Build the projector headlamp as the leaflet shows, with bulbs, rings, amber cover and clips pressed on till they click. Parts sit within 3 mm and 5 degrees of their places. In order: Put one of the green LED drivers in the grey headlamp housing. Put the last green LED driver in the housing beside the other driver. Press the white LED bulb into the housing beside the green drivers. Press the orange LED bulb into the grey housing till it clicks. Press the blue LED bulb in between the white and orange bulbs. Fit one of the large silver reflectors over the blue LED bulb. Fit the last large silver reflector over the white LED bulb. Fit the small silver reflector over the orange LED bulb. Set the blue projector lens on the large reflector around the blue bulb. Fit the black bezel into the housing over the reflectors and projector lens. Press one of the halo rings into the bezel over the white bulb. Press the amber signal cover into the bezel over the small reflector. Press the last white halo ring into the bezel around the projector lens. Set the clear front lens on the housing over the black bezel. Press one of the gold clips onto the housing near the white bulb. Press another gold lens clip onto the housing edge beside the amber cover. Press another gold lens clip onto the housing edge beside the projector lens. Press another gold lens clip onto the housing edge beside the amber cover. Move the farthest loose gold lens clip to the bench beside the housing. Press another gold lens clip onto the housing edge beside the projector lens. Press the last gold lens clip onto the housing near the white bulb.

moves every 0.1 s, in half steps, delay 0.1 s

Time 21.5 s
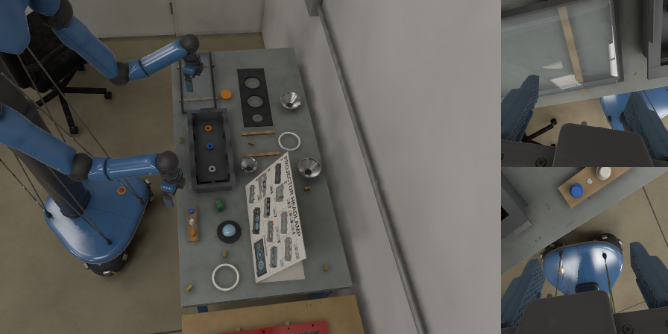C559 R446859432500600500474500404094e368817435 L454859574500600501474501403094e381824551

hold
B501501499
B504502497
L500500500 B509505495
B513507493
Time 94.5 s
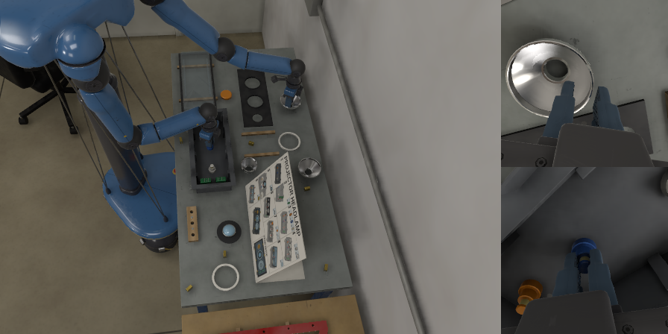C559 R475887510500600502462502408013e402830477 L566880566500600500460500408023e488804571

R496518487
R494522487
R494526487
R494530487
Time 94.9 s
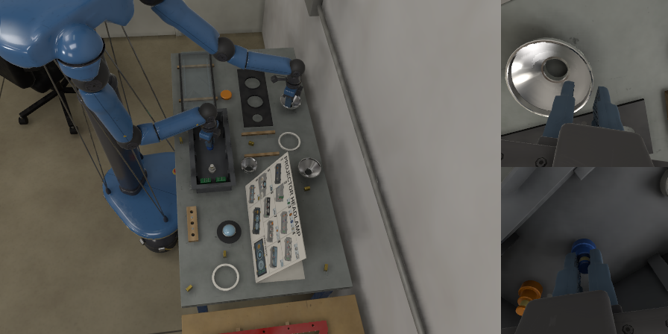C559 R475887510501600502461502408013e402830477 L566879566500600500460500408023e488804571

R494534484
R492538483
R491544481
R491546481
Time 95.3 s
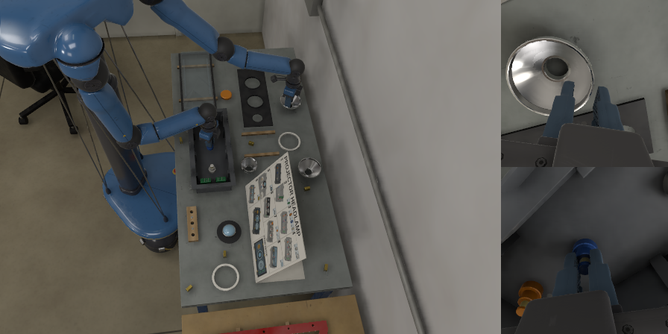C559 R475888510501600502461502408013e402830477 L566879566500600500460500408023e488804571

R491548481
R504502496500500500500
hold
hold
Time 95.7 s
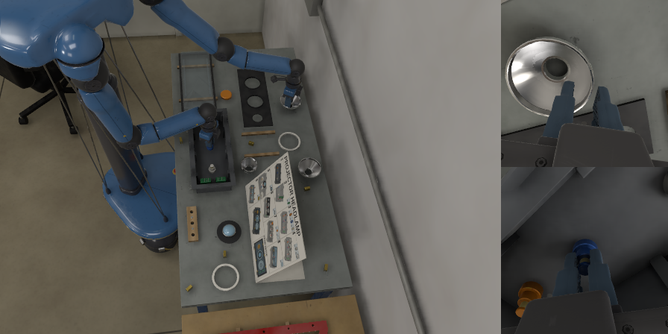C559 R475888510501600502461502408013e401830477 L566880565500600500460500408023e488804571

hold
hold
hold
L496512496
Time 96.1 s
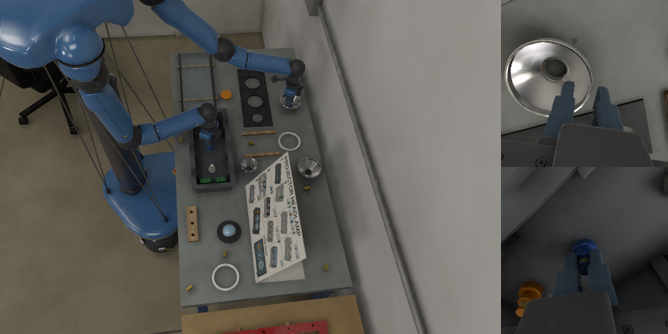C559 R475888510501600502461502408013e402830477 L566879565500600500460500408023e488804571

L490522492
L490528492500498500500
L496526496
L500516497
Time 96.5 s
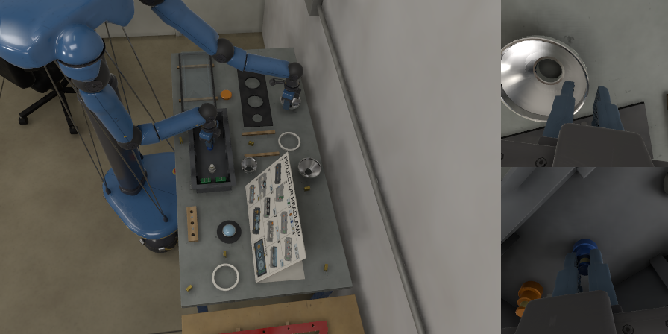C559 R475888510501600502461502408013e402830477 L564885564500600500461500408023e488804570

L501506499
hold
L501502499500500500477
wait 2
L500500500
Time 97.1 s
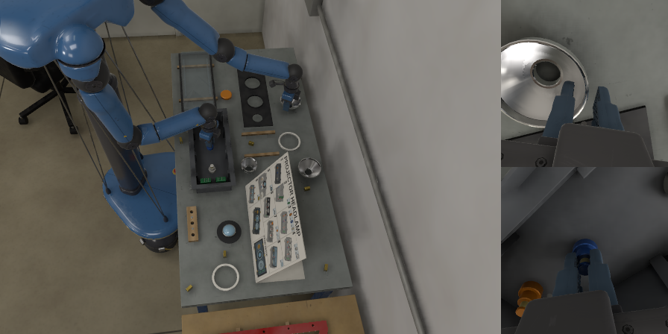C559 R475888510501600502461502408013e402830477 L564885564500600500461500408023e488804570

hold
hold
hold
hold
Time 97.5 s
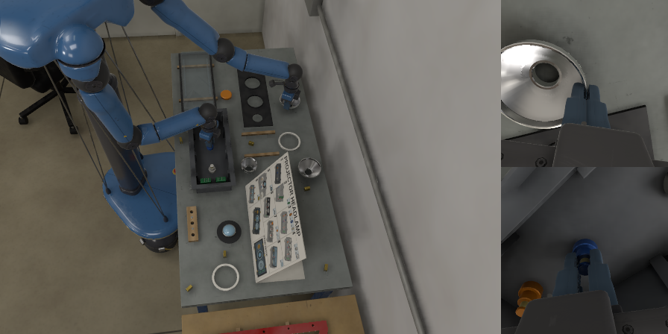C559 R475888510501600502461502408013e402830477 L564885564500600500461500408004e488804570

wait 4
L504502499
hold
hold
hold
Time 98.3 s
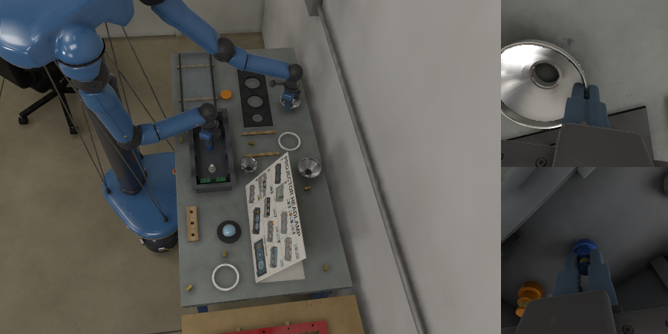C559 R475888510501600502461502408013e402830477 L565885564500600500461500408003e488803570

R501500499500500500500
hold
hold
hold
R500500500
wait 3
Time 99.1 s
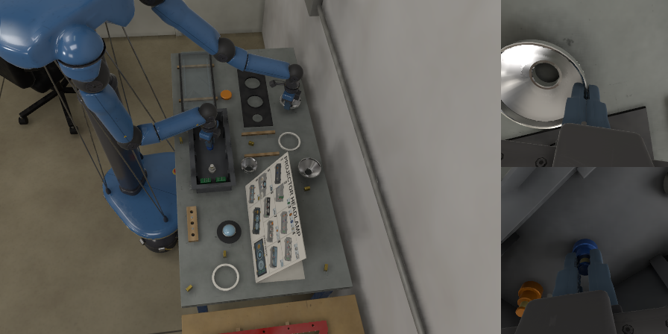C559 R475888510501600502461502408013e402830477 L565885564500600501461500408003e488804570

R500500500500500500510
hold
hold
hold
R501496499 L499496499
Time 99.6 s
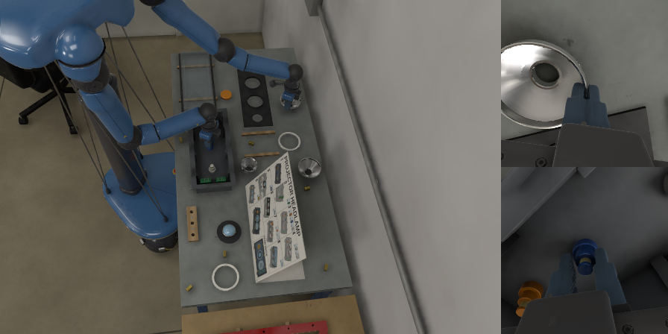C559 R475888510501600502461502408023e402830477 L565885564500600500461500408003e488804570

R502476496 L496476496
R503456492 L489458488
R501454480 L472458472
R498462462 L453468454
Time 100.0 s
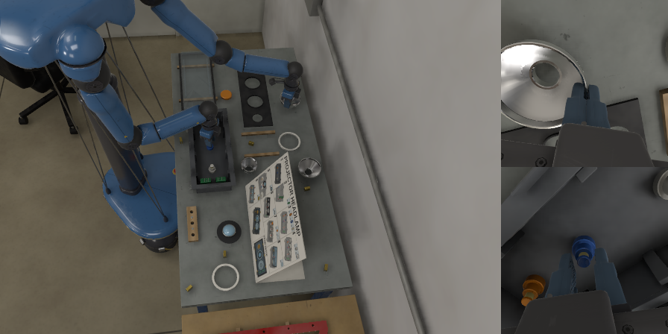C559 R476881508501600502461502408023e402830477 L562879561500600500461500408003e483809569

R497474435 L435476438
R498482415 L424480428
R497486405 L423484427
R497488402 L421484428
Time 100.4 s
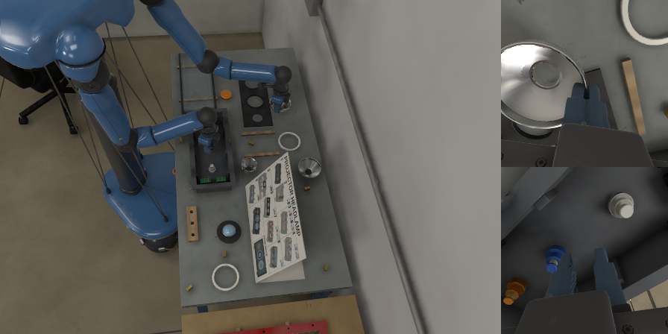C559 R475876494501600502461502408023e399830474 L548874549501600500461501408003e472816566

R497490402497500500500 L418484431500502503500
R496490401 L415484434
R498488399 L414482435
R499488401497500500500 L414482438
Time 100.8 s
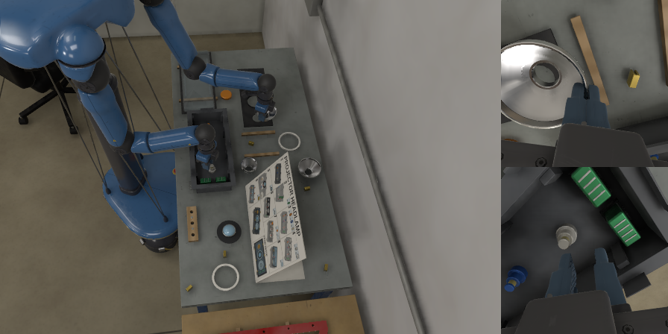C559 R475874472501600502461502408023e396830472 L530871534500600500461500408003e458823562

R499490401 L412484439
R499492404 L411484441
R498496421497500500500 L409484442
R500498443 L409484445
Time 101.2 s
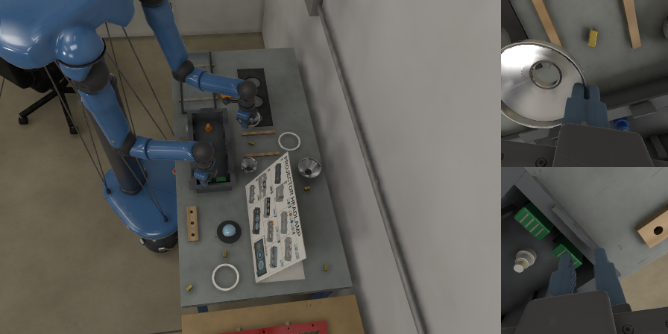C559 R474872449501600501461501408023e398830470 L508866519500600500461500408003e444827562

R501498472 L408488446
L406494447
L405502452
L406512453
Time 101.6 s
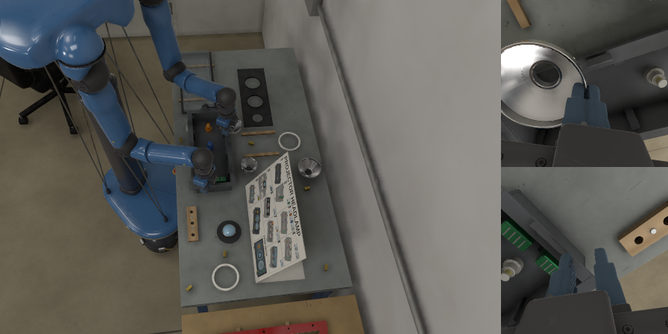C559 R474872446501600501461501408023e399830469 L490865509500600500461500408003e437829563

L414532459
L427550467
L450556478
L472550487
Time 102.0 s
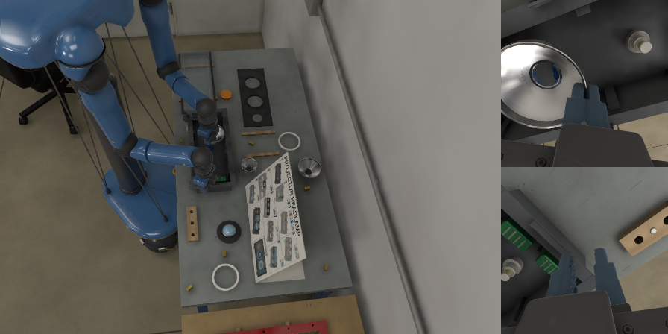C559 R474872446501600500461501408023e399830469 L472874500500600500461500408003e429830566

L489530494
hold
hold
hold
hold
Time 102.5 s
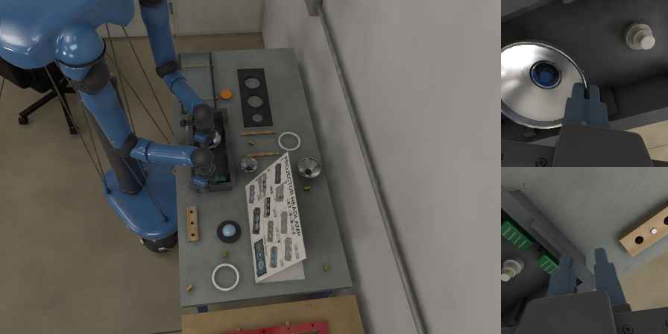C559 R474872446501600500461501408023e399830469 L471878500500600499461499408003e429830567

hold
L499498501
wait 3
L501502499501500501500
L503506497
L504508499
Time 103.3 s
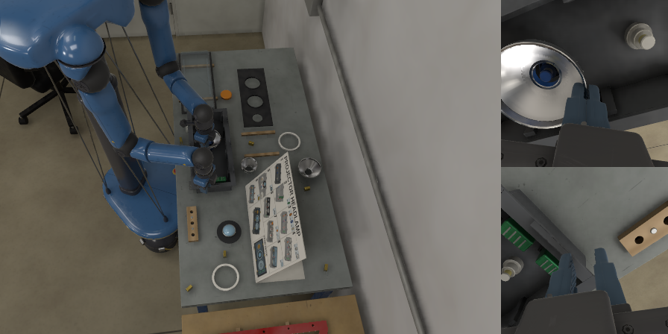C559 R474872446501600500461501408023e399830469 L471878499499600500461500408003e429830567

L503510500
L500508500
L499508501
L499508501
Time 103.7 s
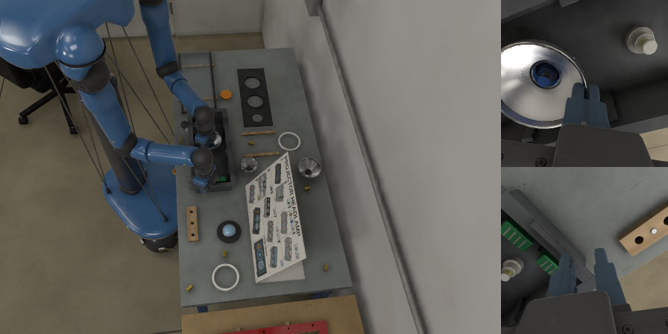C559 R474872446501600500461501408023e399830469 L471880499499600500461500408003e429830567

L500508500
L500510500
L500508500
L499508501
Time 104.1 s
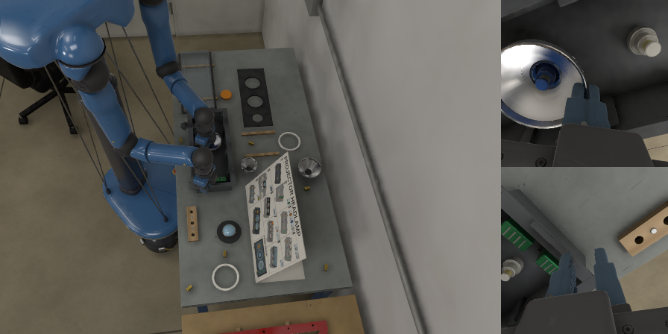C559 R474872446501600500461501408023e399830469 L471882499499600500461500408003e429830567

L499508501
L500506500
L500504500
hold
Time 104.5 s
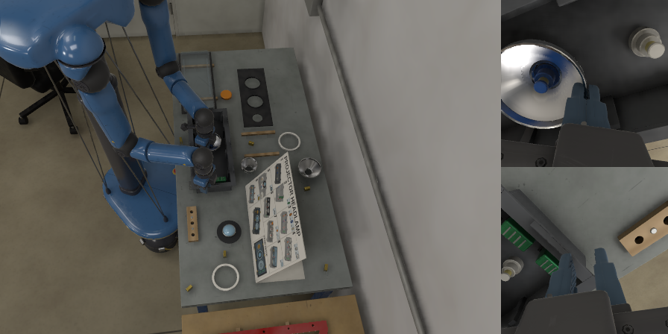C559 R474872446501600500461501408023e399830469 L471884499500600500461500408003e429830567

hold
L500500500500500500500
hold
hold
hold
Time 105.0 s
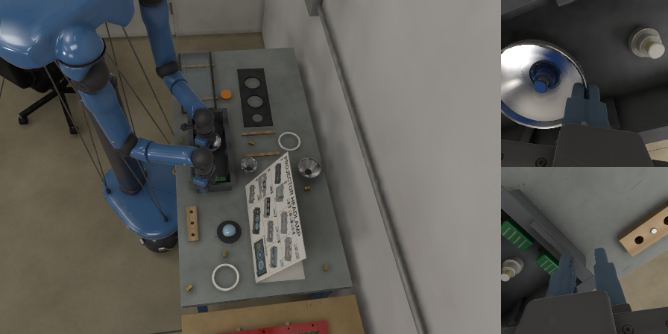C559 R474872446501600500461501408023e399830469 L471884499500600500461500408003e429830567

L500500500500500500511
hold
hold
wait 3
L500496500
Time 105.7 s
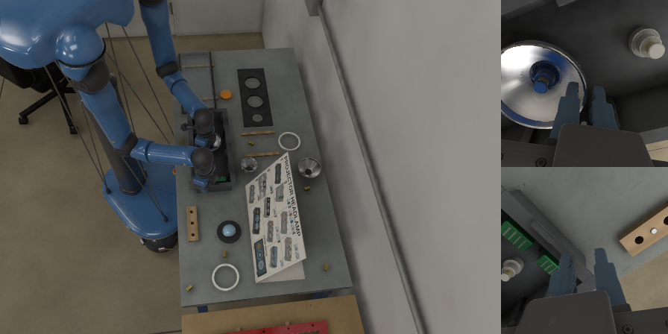C559 R474872446501600500461501408023e399830469 L471884499500600500461500408014e429830567

L504476502
L511454503499498501540
L529450508499492501540
L550456517500486500540
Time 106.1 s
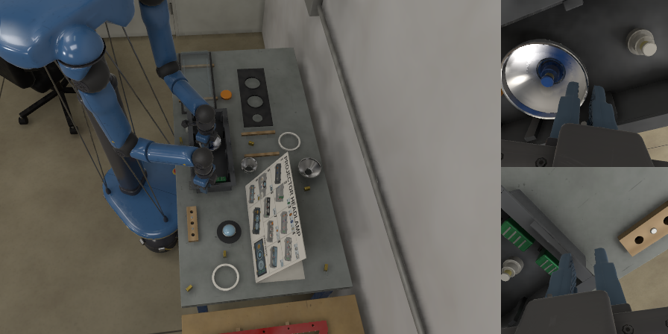C559 R474872446501600500461501408023e399830469 L474876500499600499463499407014e430830566

L574462522501478499540
L592470527501474499540
L601484530500472500540
L598496530500472500540
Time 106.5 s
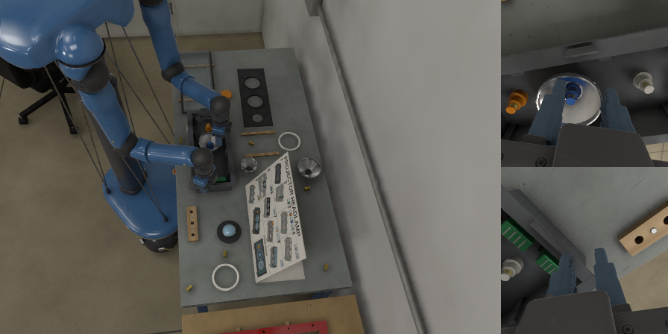C559 R474872446501600500461501408023e399830469 L493870506499600499481499402054e438828561

L582504525501476499532
L560510518501482499500
L531508510501490499500
L508502503
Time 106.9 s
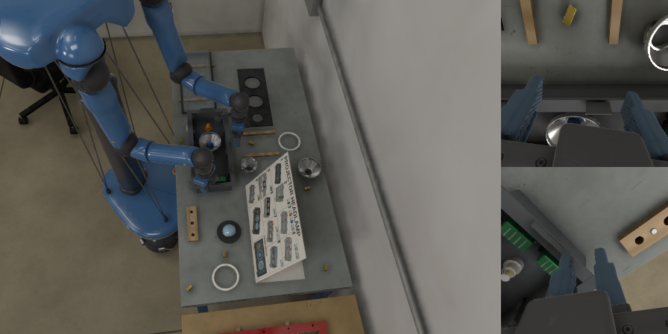C559 R474872446501600500461501408023e399830469 L507871510499600500495500400086e445827559

hold
hold
hold
hold
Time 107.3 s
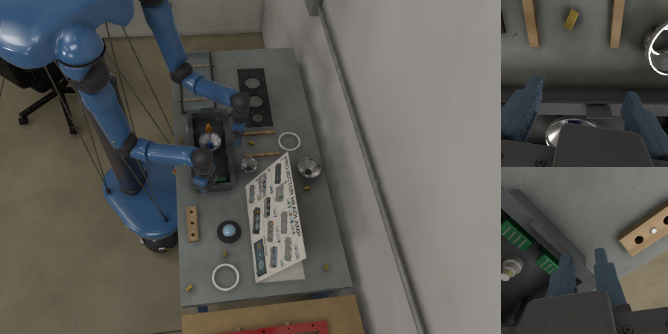C559 R474872446501600500461501408023e399830469 L506871510500600500495500400086e445827559

B501499504
B504495515
B509489530
R500500497 B513483545
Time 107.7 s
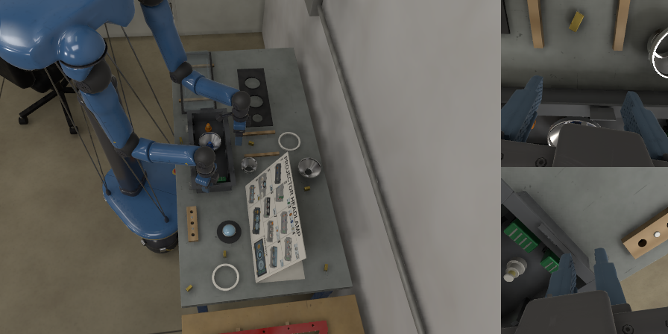C559 R477871447501600500464501407023e401830469 L507871513500600500498500400086e444827559

B517480556
B519477564
B521476569
B520476569
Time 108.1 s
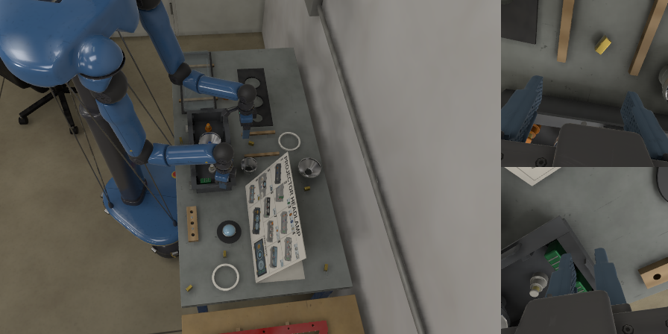C559 R495872452501600501481501402023e415830462 L514871522500600500516500401086e443827558

B519478565
B517481557
B514485546
B509489532
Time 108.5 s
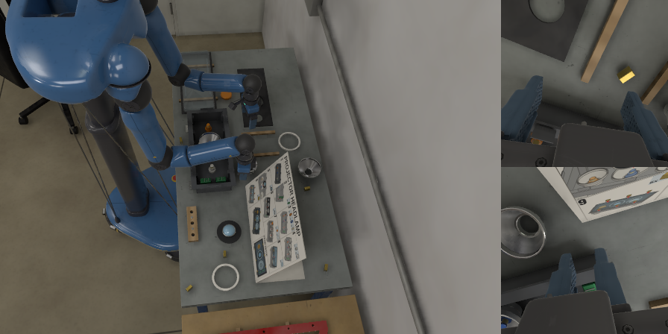C559 R515872464501600501502501400023e437830456 L518872536500600500535500406086e442827556

B504494517
hold
hold
hold
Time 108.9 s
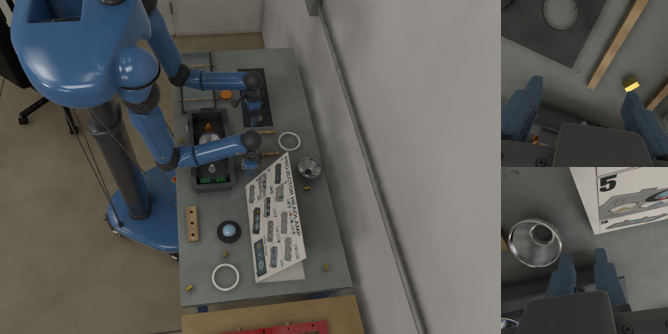C559 R517872466500600501505501400023e439830456 L519872538500600500538500408086e442827556

hold
hold
R504498502
R513484518500500497500
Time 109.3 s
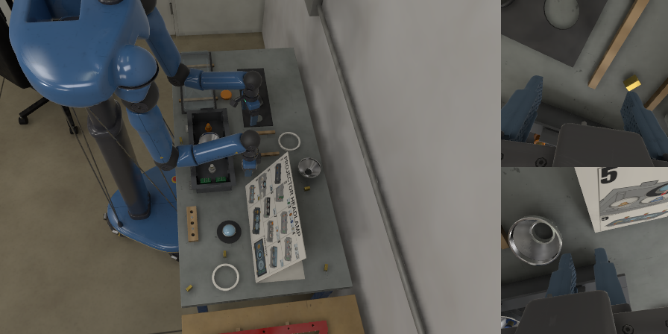C559 R517871466501600501505501400023e439830456 L519871538500600500538500408086e442827556

R527470535500498492500
R543460553501498486500
R559458565501498483500
R572470567501498483500
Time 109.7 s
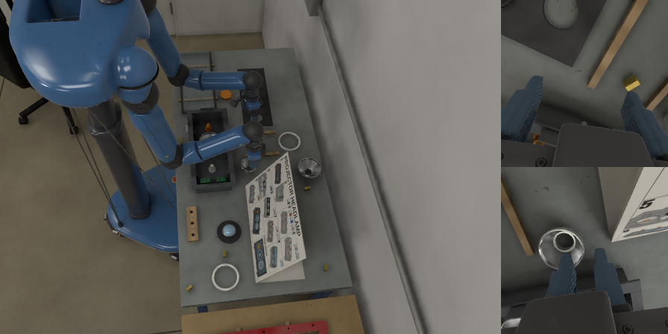C559 R524865475508600501506500400023e444830457 L518871538500600500538500408086e442827556

R578486562501498483500
R582506555502496482500
R588520549502496479500
R594526541501496477500
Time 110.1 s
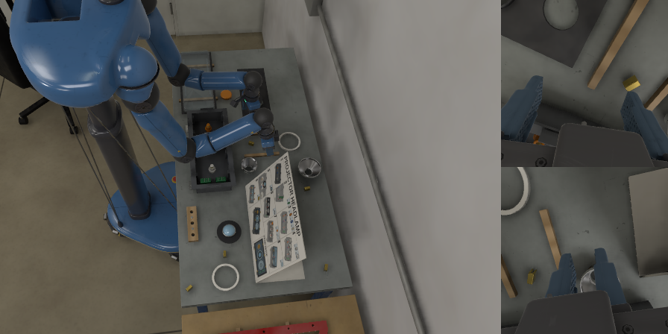C559 R544864489523597502508500400023e457826464 L519871538500600500538500408086e442827556

R599528532502496479500
R602530520504498478500
R604528511504498478500
R605528499502496479500
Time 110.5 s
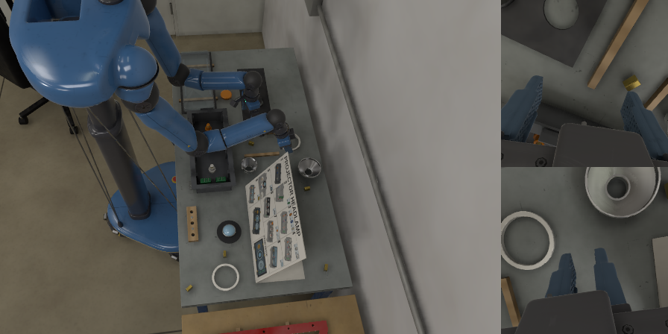C559 R567871495538592504510501401023e468821467 L518871538500600500538500408086e442827556

R602526491501496480500
R584520488501498483500
R561512487502500487500
R533508492502500493500
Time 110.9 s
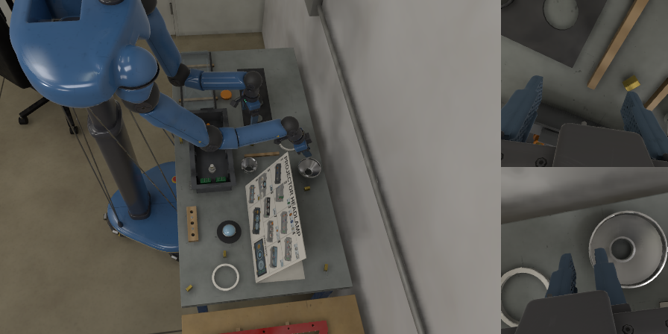C559 R584875494548588506512500401023e478815469 L519871538500600500538500408086e442827556

hold
hold
hold
hold
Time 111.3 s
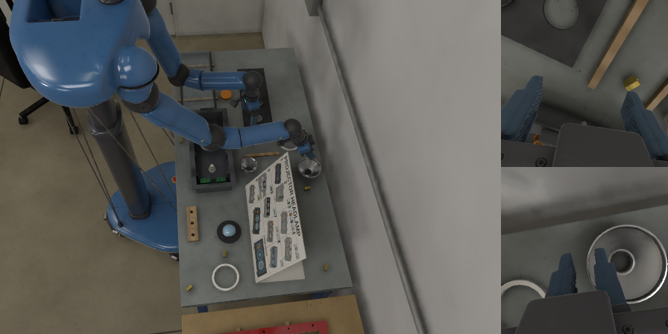C559 R586876493549587506512500401023e481814468 L518871538500600500538500408086e442827556

hold
hold
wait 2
R494502500500500508500
R493508498496500517500
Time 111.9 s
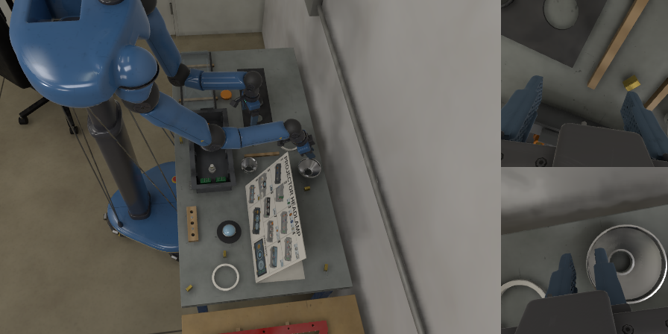C559 R586876493549587506512500401023e481814468 L518871538500600500538500408086e442827556

R493514498496500520500
R494522500498500521500
R494534500499500514500
R497540500498500507500
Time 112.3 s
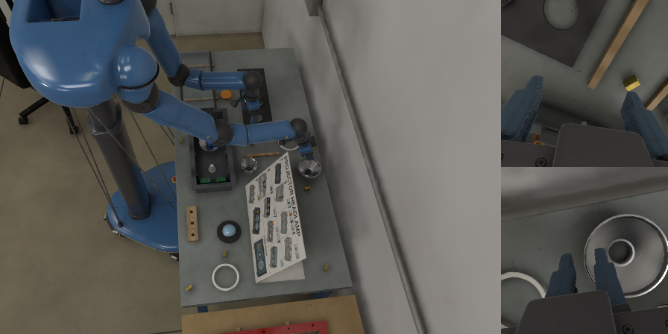C559 R585881493535593504512500401023e489807470 L519871538500600500538500408086e442827556

R497528500
hold
hold
R499498499500500500477
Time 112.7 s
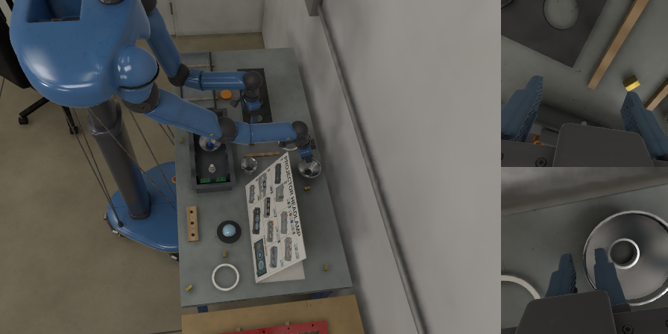C559 R585885493534594504512499401023e491805471 L518871538500600500538500408086e442827556

hold
R500500500
hold
hold
hold
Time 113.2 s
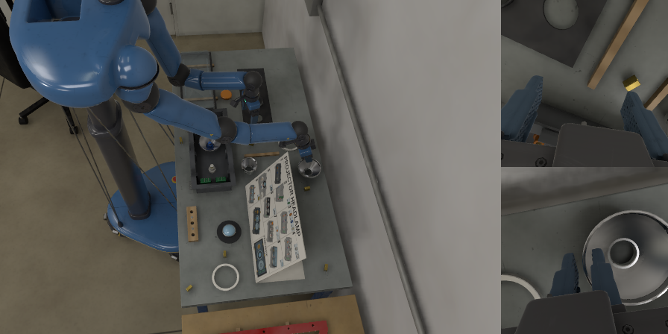C559 R585885493534594504512499401004e491805471 L518871538500600500538500408086e442827556

hold
hold
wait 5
R499496501
hold
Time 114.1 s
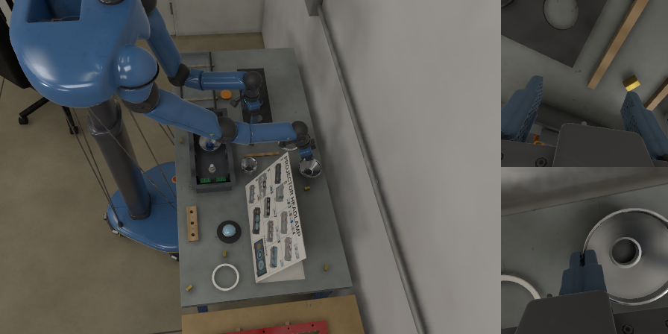C559 R585885493534594504512500401003e491805471 L518871538500600500538500408086e442827556

hold
R499500499
R499496499 L497496500
R497476500 L481484503500500497500
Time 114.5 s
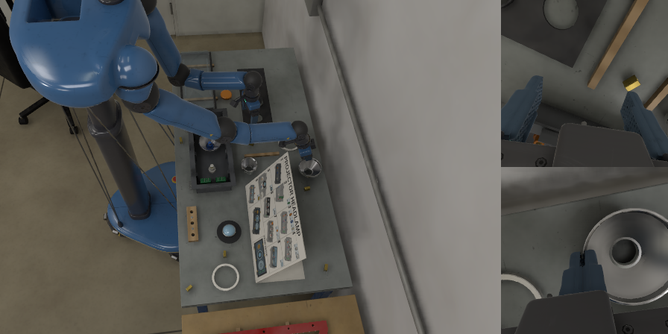C559 R585884493534594504512500401003e491805471 L518871538500600500538500408086e442827556

R489456502 L464468508499500493500
R466454507500504500500 L447450513496500490500
R440464511500510500500 L437442514498500489500
R417472516500512500500 L443448511499500490500
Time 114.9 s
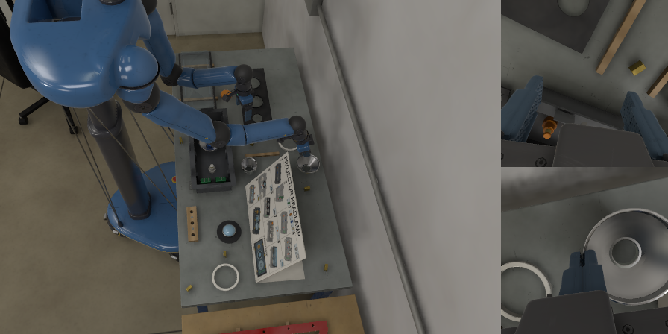C559 R578876494534594503508500400003e481813470 L508862541507600499538496408086e430829558

R402478517500514500500 L457462509499500493500
R396482514500516500500 L477480505
R396482511500516500500
R396482508500516500500 L500500500500500500500
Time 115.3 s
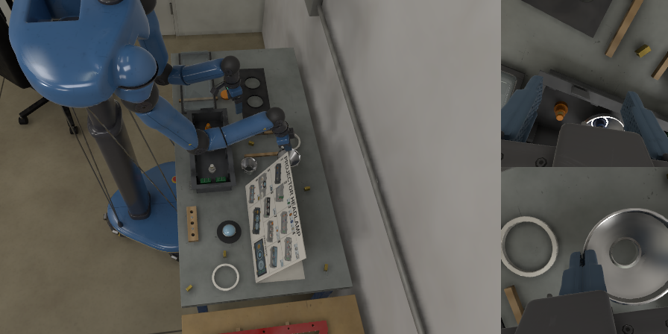C559 R558871497535594500499500400003e466822468 L502856542510599498538494408086e425830559

R395482506500516500500
R392482503500516503500 L500500500
R392480501500516503500
R394480496500516500500
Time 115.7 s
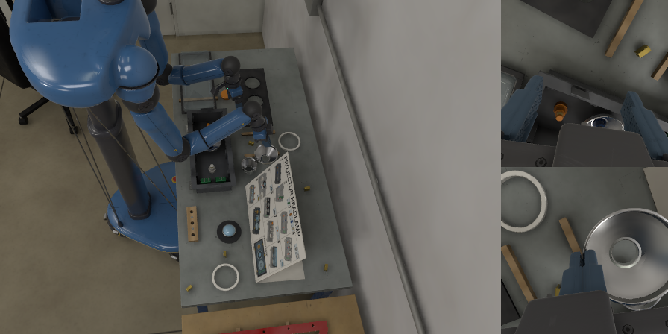C559 R535867498534594496487500401003e448828464 L502856542510599498538494408086e425830559

R393484492500516500500
R393488489499516501500
R394492488499518501500
R395500485500518500500
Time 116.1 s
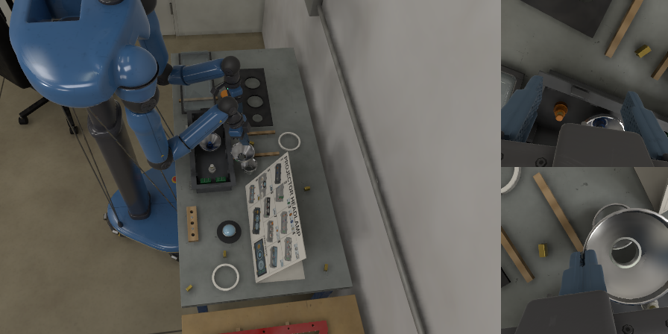C559 R509863496533594491473500404003e429831454 L502856542510599498538494408086e425830559

R397510482501516501500
R409530480501512501500
R423550484499510501500
R445558488499508501500
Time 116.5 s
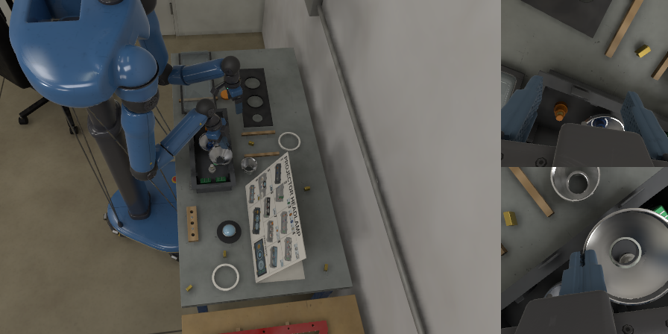C559 R491867492532594488464501407003e420829444 L502856542510599498538494408086e425830559

R468554491500506500500
R486532497
R494510500
hold
